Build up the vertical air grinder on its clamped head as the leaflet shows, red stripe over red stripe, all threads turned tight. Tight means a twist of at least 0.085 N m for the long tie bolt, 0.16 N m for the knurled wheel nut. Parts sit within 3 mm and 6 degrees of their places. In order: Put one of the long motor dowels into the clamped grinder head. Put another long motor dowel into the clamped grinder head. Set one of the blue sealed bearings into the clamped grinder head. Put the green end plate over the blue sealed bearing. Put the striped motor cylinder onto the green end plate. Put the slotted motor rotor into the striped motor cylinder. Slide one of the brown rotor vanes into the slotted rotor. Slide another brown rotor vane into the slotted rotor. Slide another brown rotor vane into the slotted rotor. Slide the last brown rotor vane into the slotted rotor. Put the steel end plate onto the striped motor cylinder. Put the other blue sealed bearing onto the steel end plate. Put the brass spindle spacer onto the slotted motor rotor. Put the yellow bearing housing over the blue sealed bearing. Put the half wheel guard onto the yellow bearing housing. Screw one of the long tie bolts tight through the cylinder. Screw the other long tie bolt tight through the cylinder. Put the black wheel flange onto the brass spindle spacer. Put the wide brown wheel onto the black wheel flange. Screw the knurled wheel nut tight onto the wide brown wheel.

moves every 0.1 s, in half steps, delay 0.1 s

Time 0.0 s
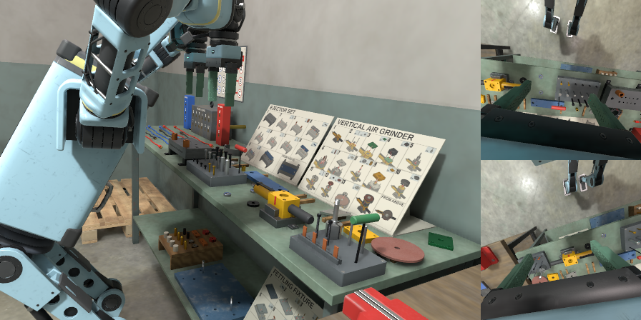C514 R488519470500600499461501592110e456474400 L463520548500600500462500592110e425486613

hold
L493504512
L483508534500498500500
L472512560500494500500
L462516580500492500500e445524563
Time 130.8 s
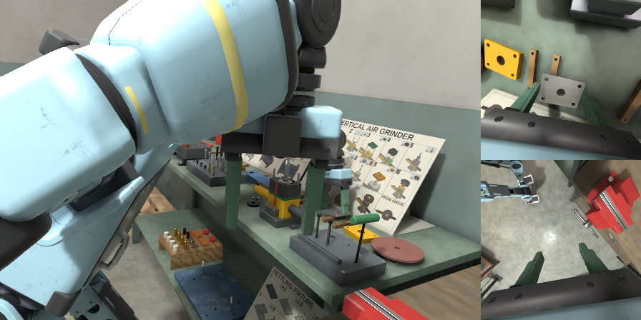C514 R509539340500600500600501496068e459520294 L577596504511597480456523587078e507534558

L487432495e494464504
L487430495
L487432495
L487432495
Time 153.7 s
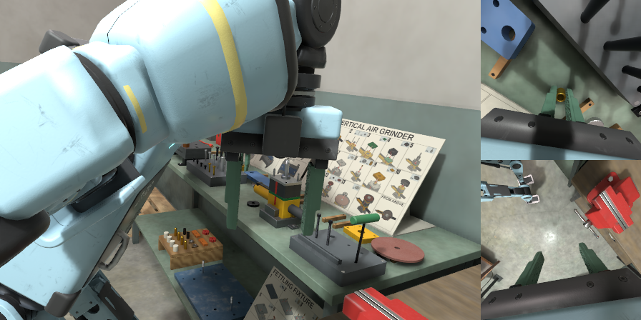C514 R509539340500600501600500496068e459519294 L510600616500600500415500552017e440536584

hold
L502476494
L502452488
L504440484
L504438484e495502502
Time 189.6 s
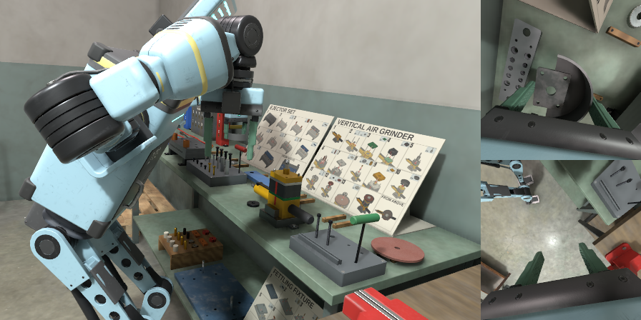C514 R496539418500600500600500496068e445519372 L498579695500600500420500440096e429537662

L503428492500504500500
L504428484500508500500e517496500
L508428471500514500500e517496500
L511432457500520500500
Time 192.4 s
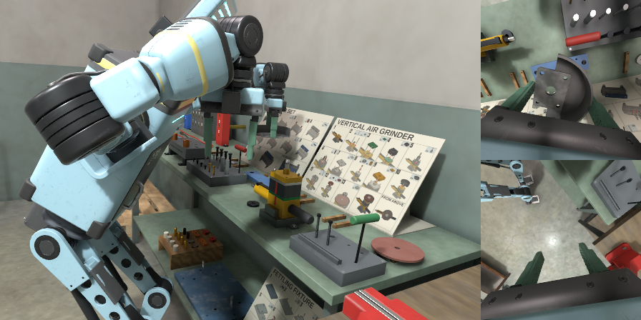C514 R496539418500600500600500496068e445519372 L531553568500600499498501600096e493521635

L528500395501552498500e552470417
L528496395499552497500e549482413
L528496395498552499500e547492406
L530498394500552500500e540492402
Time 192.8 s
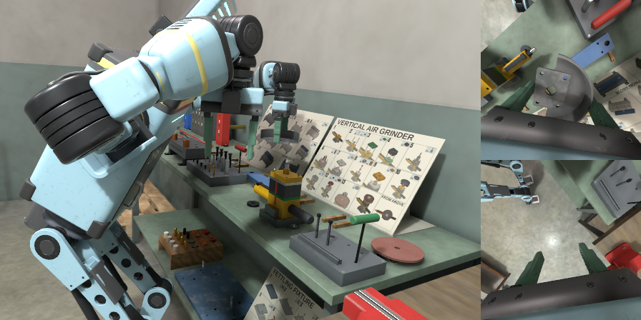C514 R496539418500600500600500496068e445519372 L537553545500600499537501593096e505516617

L530498394501552498500
L528496395499552497500
L527494397499550497500
L525496409501544498500
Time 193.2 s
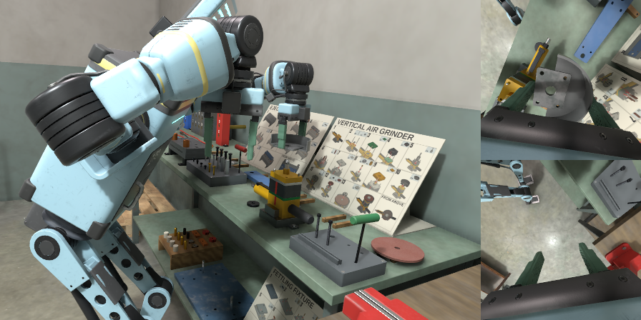C514 R496539418500600500600500496068e445519372 L543553522500600499570501571096e513515595

L523496421501538498500
L518498439498532499500
L512498455498522499500e504522448
L508498479
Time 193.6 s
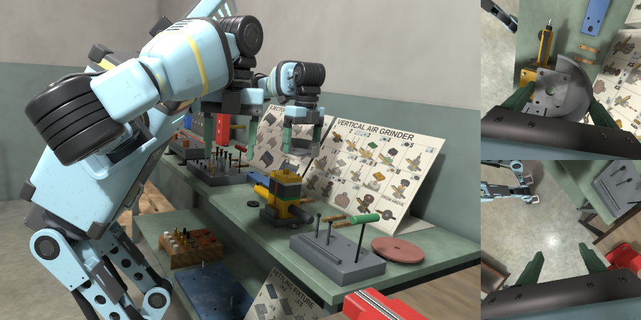C514 R496539418500600501600500496068e445519372 L547553506500600499587500549096e514515576

L502498494500502500500
hold
hold
hold
hold
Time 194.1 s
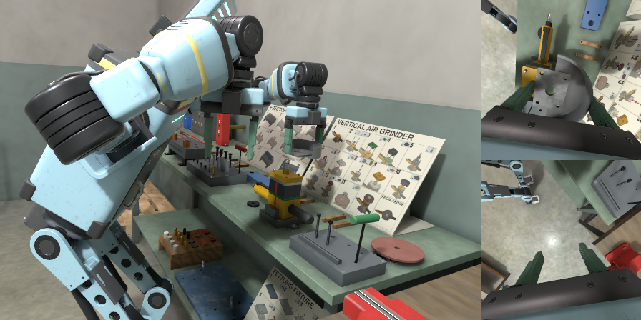C514 R496539418500600501600500496068e445519372 L548553504500600499588500547096e515518572

L490498481501502498500
L477498464501504498500
L466498453
L465502455500502500500
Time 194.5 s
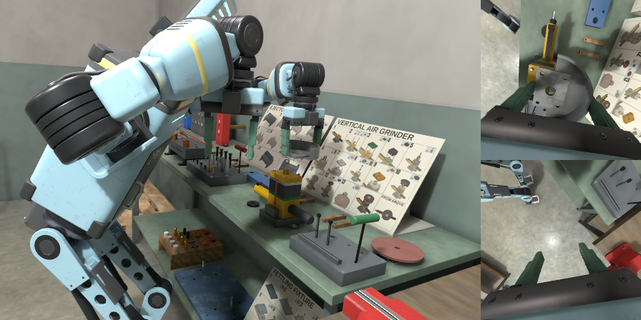C514 R496539418500600501600500496068e445519372 L545553499501600499589499546096e514518569

L474516467
L487530484500502500500
L495532496
L500524500
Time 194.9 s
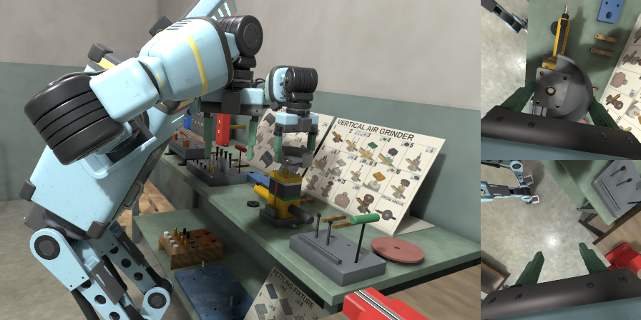C514 R496539418500600501600500496068e445519372 L540558493501600500589499545096e514519565

L500512500
hold
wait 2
L499496502
L499496502500498500500
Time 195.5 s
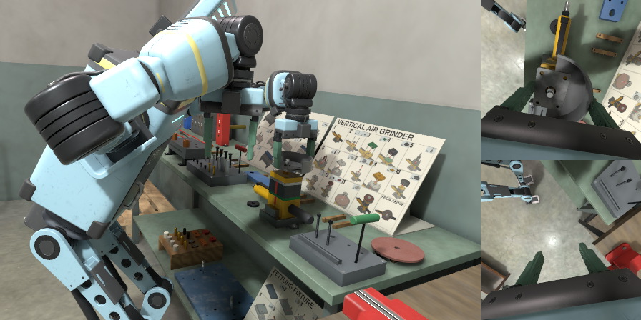C514 R496539418500600501600500496068e445519372 L540561493501600499589499545096e514522565

L499496502
hold
hold
L500498500
L500502500
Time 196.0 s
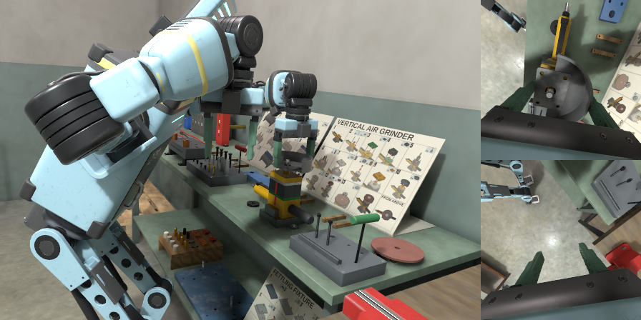C514 R496539418500600501600500496068e445519372 L540561493501600499589499545096e514521566

L500506500
L500508500
L500506500
L500498500
hold
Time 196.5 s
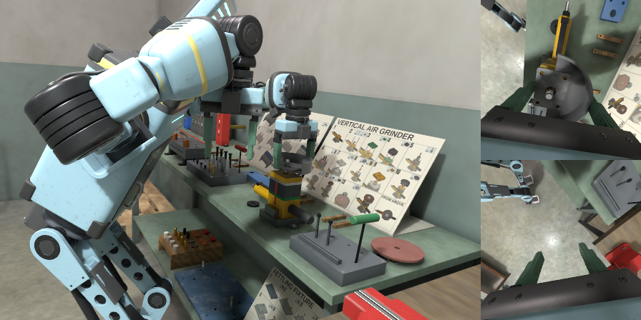C514 R496539418500600501600500496068e445519372 L540562494501600499589500545096e515522566

hold
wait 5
L501500498
hold
L500500500
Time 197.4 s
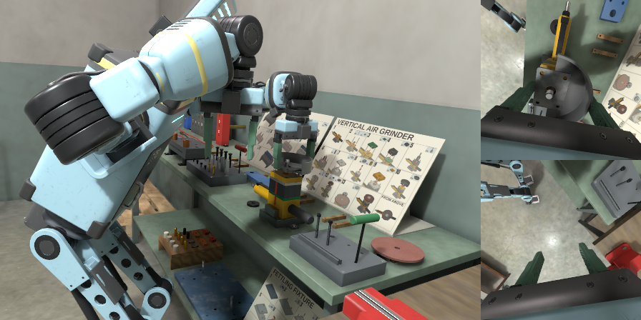C514 R496539418500600501600500496068e445519372 L540562493501600499589500545096e514522565

L499500502
L499500504
hold
L501500503
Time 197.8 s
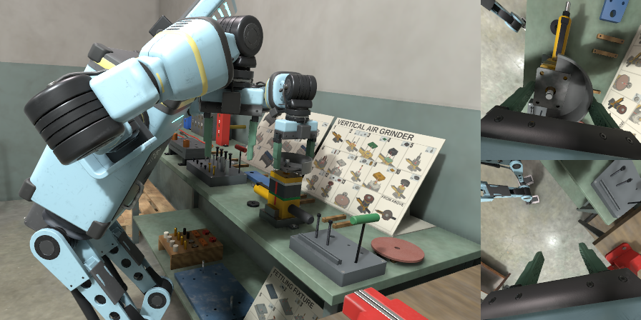C514 R496539418500600501600500496068e445519372 L540562494501600499589500546096e515522566

L503498499
L501496498
L497496497
hold
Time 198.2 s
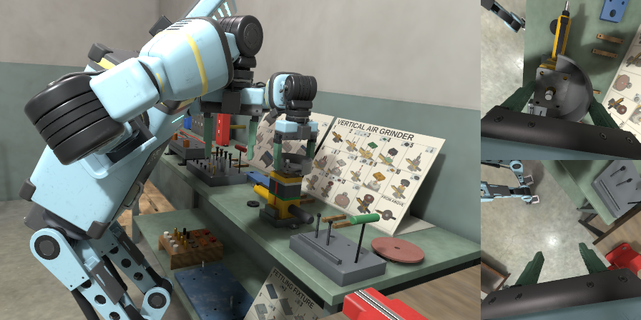C514 R496539418500600501600500496068e445519372 L540562494501600500589499546096e515522566

hold
hold
L501500503
L501504503
L500506500
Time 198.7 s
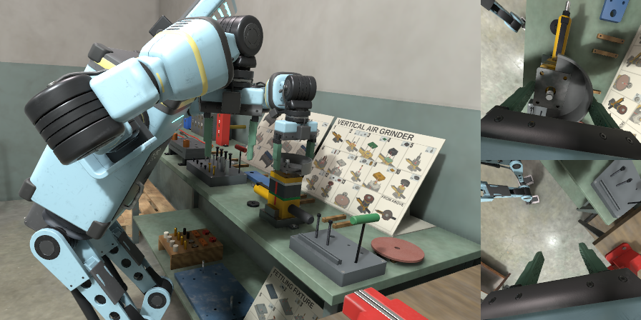C514 R496539418500600501600500496068e445519372 L540562494501600499589499545096e515522566

L500506500
L500506500
L500506500
L500508500
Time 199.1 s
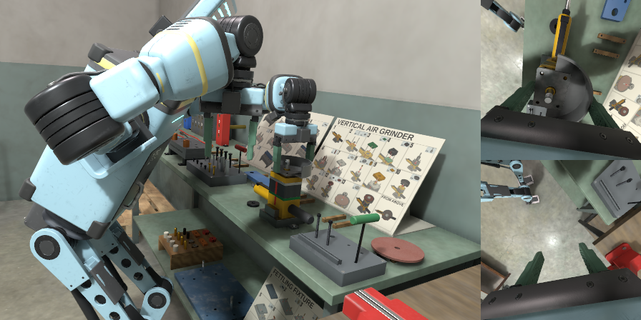C514 R496539418500600501600500496068e445519372 L540564494501600499589499545096e515523566

L498508499
L498504499
hold
L500502500
hold
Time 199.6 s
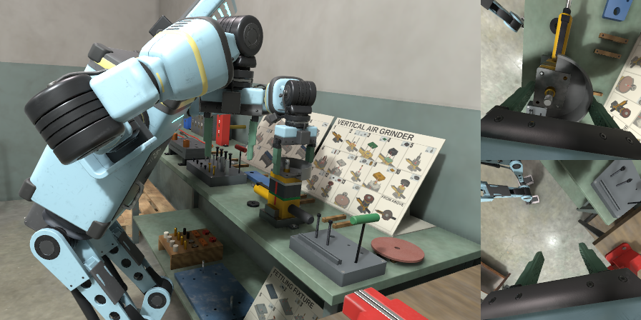C514 R496539418500600501600500496068e445519372 L540566493500600499589500546096e515524566

L500498500500500500500
hold
hold
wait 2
L500500500500500500510
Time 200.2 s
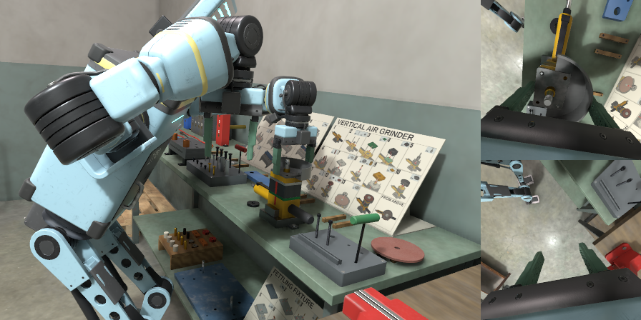C514 R496539418500600501600500496068e445519372 L540566493500600499589500545096e515524566

hold
hold
hold
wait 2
R519510511500488500496 L500478500501500498500
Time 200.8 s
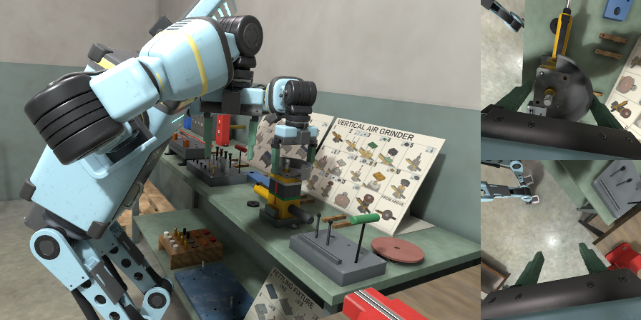C514 R496539418500600501600500496068e445519372 L540566493500600499589500546106e515524566

R540522523500472500490 L499456502
R560532535500460500500 L497446514501496498500
R570540543500452500493 L490448533500492500500
R576544547500446500500 L482462561500482500500e501474568
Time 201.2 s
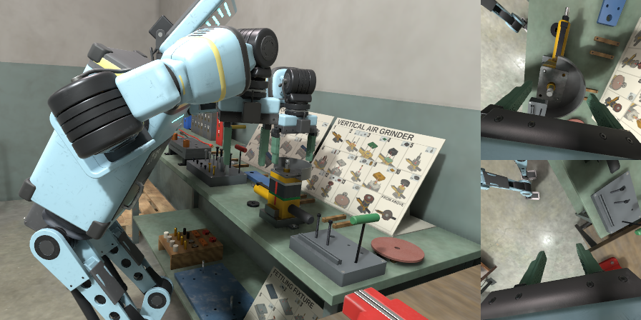C514 R506545423499600500598500518052e451517374 L539557495501600500588499547106e514520566

R578544548500444500493 L474478588500472500500e498472599
R578542548501446498500 L469488602499468502500e494482609
R576544547501446498494 L466490605499468502500e488490608
R579542546500446500500 L467486603499468502500e480490606
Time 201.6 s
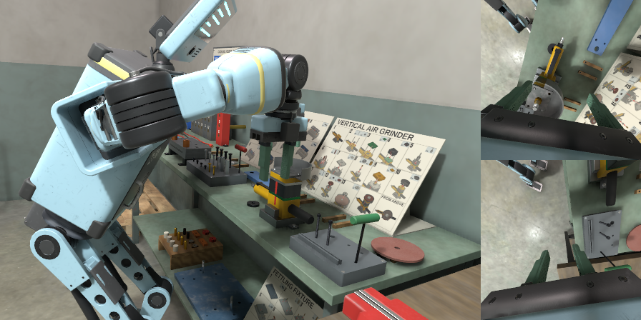C514 R523554433499600500583500556039e467515381 L534552514501600499577499564106e514515585

R579542546500446500493e568500546 L467486603501466503500e469478603
R577544545501446498500e565502549 L469488603501466503500e461476601
R575542545501446498495 L469488603500468500500e457488599
R570540543498452499500 L467488603500468500500e453496594
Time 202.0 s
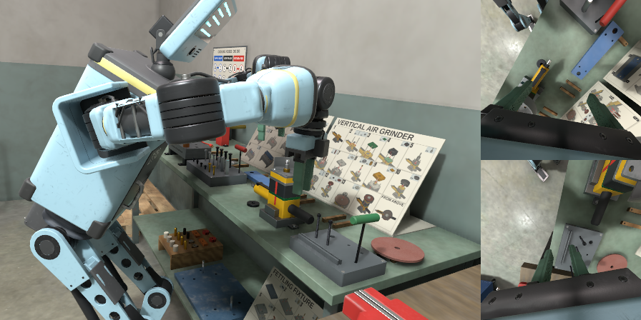C514 R540564443499600500554500584027e481515391 L527549537501600499559500581106e508511607

R561534537501458498500 L467488601501468503500
R542530524501472498500 L467488601501468503500
R523524513501488498500 L467486601500468500500
R509514505 L467486601500468500500
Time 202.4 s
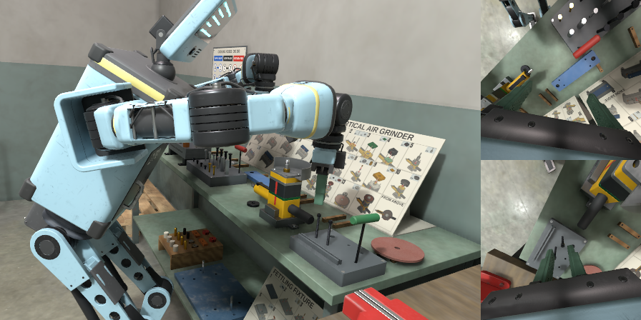C514 R551571450500600500530500595026e492519400 L520546559501600500538500593106e497512627

R502504501 L467488601501468503500e426508573
R500500500500500500500 L469486602502468501500
L469486602502468501500
L467486601500466500500
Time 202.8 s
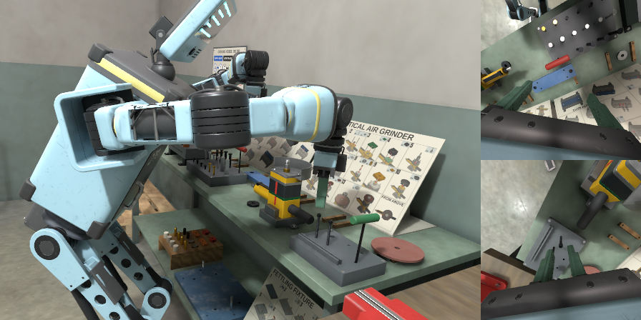C514 R551572450500600500529500596026e493520401 L513543581502600500514500599106e481514644

L470488600500468500500
L473488592502472501500
L475490580502474501500e434514529
L480492561500480500500e446508521
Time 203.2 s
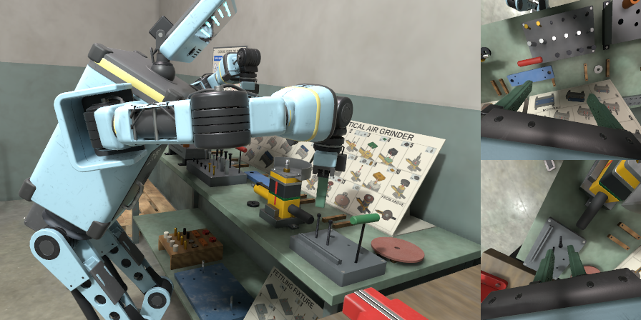C514 R551572450500600500530500596026e493520401 L507541602501600500491500600106e464520655

L487496542500486500500e462502512
L494498521e482496504
hold
hold
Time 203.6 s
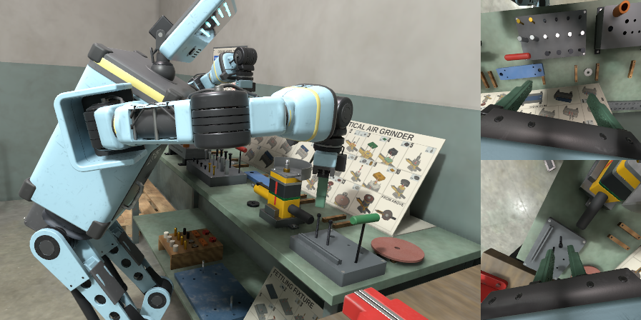C514 R551572450500600500530500596026e493520401 L504539610501600500483500599106e455521658

hold
R498518499
R499534497
R499538497
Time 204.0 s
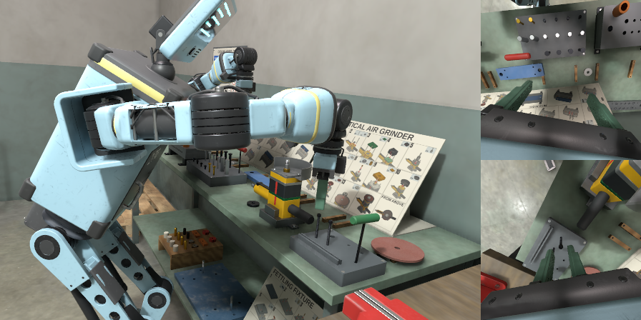C514 R551575450500600500530500596026e493520401 L504540610501600500483500599106e455521658

R500528500500498500500
R500516500
L499500502
hold
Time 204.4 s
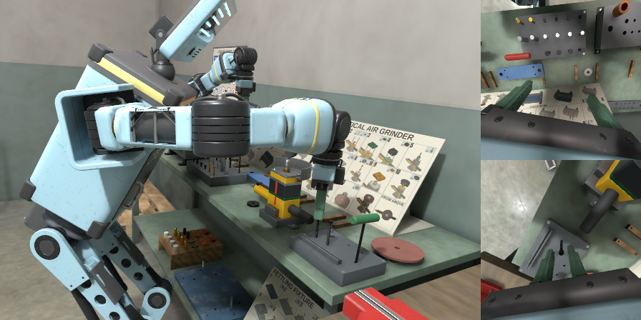C514 R551580450500600500529500596026e493523400 L504540609501600500483500599106e455521658

hold
R500500500500500500474
hold
hold
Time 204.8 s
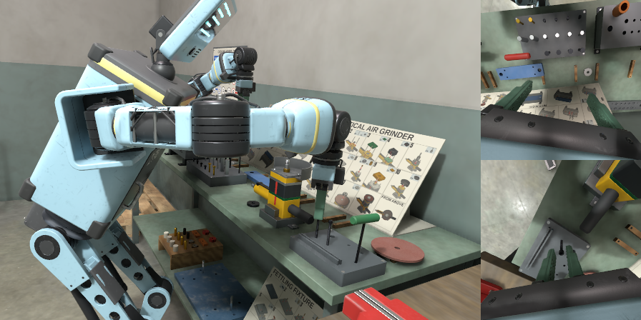C514 R551580450500600500529500596014e493523400 L504540610501600500483500599106e455521658

hold
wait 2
R500478500
R500456500
R499442504 L500500500
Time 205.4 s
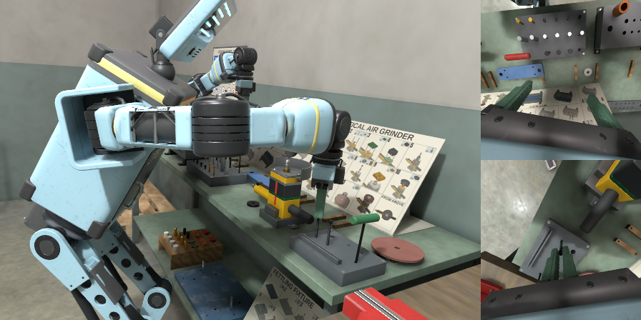C514 R551578450500600500529500596009e493522400 L504540610501600500483500599106e455521658

R495438509
R492420516e503458516
R490406522e501450520
R486398527500498500500e504450525
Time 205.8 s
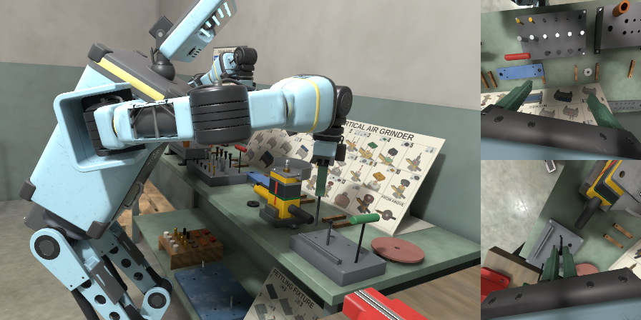C514 R550564452500600500529500596009e492516402 L504540609501600500483500599106e455521658

R484402532499490502500e503456527
R478418543499472502500e506462530
R472438554500452500500e508468531
R471462557500438500500
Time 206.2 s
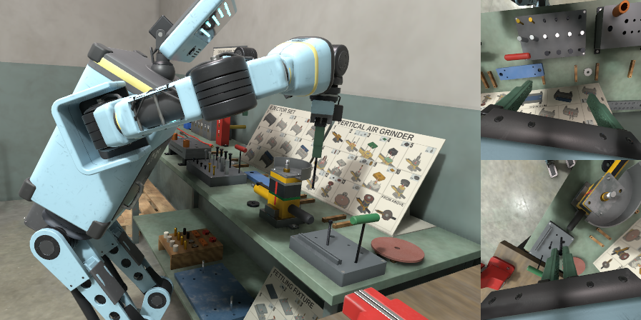C514 R547543459500600500519500598009e493506408 L504540610501600500483500599106e455521658

R471482555499434502500
R472496554499434502500
R473500552500434500500
R473502550502434501500
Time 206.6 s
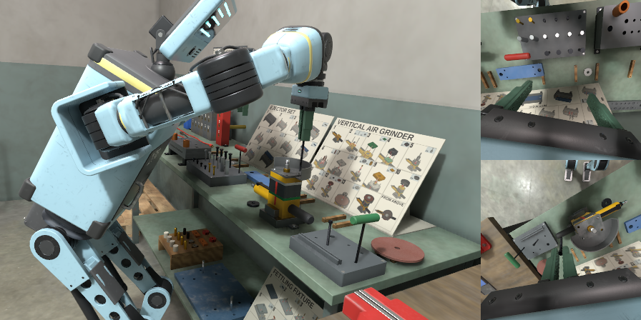C514 R540538471500600499471500596009e496504413 L504540610501600500483500599106e455521658

R476506549501440503500e511500521
R483516536499460502500
R489522524500480500500
R495518509502492501500
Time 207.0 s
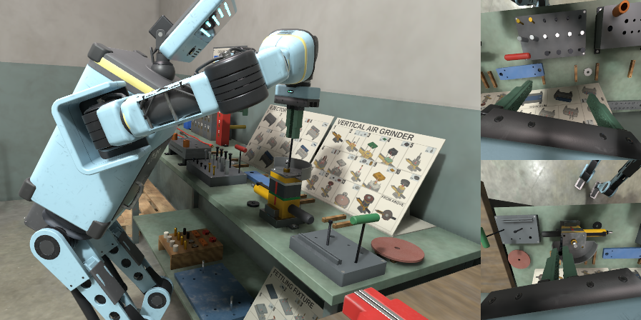C514 R535539481500600500435500576009e498504417 L504540610501600500483500599106e455521658

hold
hold
hold
R501508503498500499500
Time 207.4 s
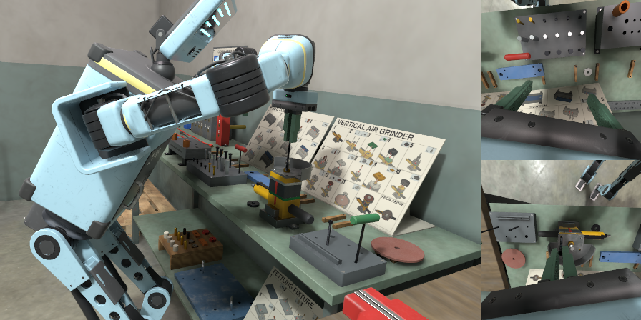C514 R535542482499600500432499573009e499506417 L504540610501600500483500599106e455521658

R501514503497500497500
R501510503
hold
hold
